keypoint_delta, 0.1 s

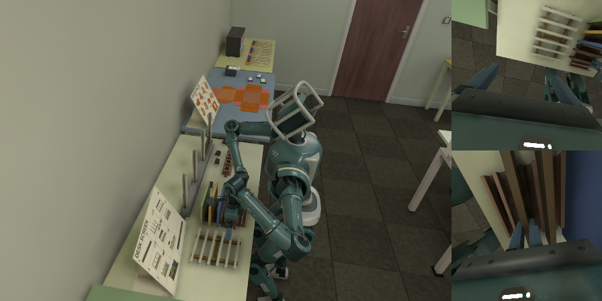R 134 1285 1265, 0 100 0, -99 0 16, 11. L 71 990 867, 0 100 0, 16 0 99, 110. Base. Camera 1342, 3 58 81, 100 -5 0

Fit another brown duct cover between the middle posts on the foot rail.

R499467501489499501510499498 L500500500 B500500500
